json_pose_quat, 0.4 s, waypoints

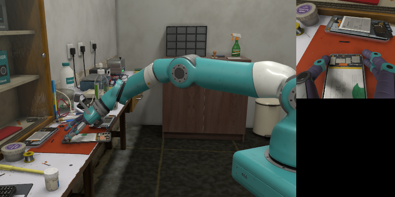R 539 -484 23, 79 -13 -60, -18 -98 -2, 61, tips 0 -37 122, 10 37 123, -10 39 123. Camera 592 433 369, -34 -91 -25, -94 35 -1
{"arm": {"position": [0.539, -0.484, 0.023], "rotation": [0.031, 0.889, -0.085, 0.448], "gripper": 0.061, "thumb": [0.000, -0.037, 0.122], "index": [0.010, 0.037, 0.123], "middle": [-0.010, 0.039, 0.123]}}

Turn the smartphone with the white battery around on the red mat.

{"arm": {"position": [0.548, -0.448, 0.023], "rotation": [-0.006, 0.893, -0.011, 0.449], "gripper": 0.056, "index": [0.010, 0.036, 0.123], "middle": [-0.010, 0.031, 0.124]}}
